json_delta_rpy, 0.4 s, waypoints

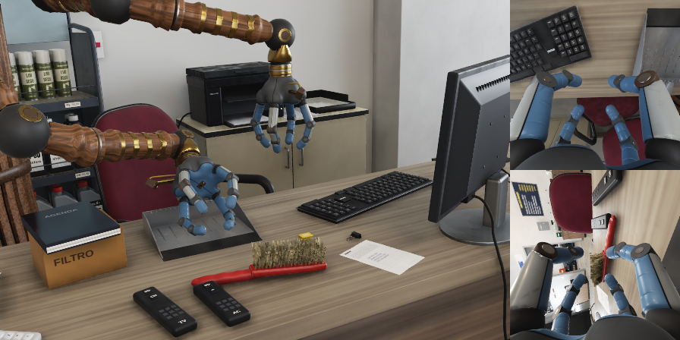R 749 -139 106, 61 -70 -36, 36 66 -66, 65, tips 0 -43 179, 42 0 179, 0 42 179, -42 0 179. L 798 220 187, 0 0 -100, -3 -100 0, 73, tips 0 47 179, 47 0 179, 0 -46 179, -47 0 179. Camera 1227 -1136 523, -34 90 -28, 94 34 -5

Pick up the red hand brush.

{"right": {"position": {"x": 52.6, "y": -22.8, "z": 12.8}, "rotation": {"roll": 16.4, "pitch": 12.8, "yaw": -0.2}, "grip": 0.40, "thumb": {"thumb_x": 0.0, "thumb_y": -5.9, "thumb_z": 0.0}, "index": {"index_x": 6.3, "index_y": 0.0, "index_z": 0.0}, "middle": {"middle_x": 0.0, "middle_y": 5.3, "middle_z": 0.0}, "ring": {"ring_x": -6.0, "ring_y": 0.0, "ring_z": 0.0}}, "left": {"position": {"x": 0.3, "y": -0.2, "z": 0.1}, "rotation": {"roll": 0.1, "pitch": 0.0, "yaw": 0.0}, "thumb": {"thumb_x": 0.0, "thumb_y": -0.2, "thumb_z": 0.0}, "index": {"index_x": -0.1, "index_y": 0.0, "index_z": -0.1}, "middle": {"middle_x": 0.0, "middle_y": 0.2, "middle_z": -0.1}, "ring": {"ring_x": -0.1, "ring_y": 0.0, "ring_z": -0.1}}}
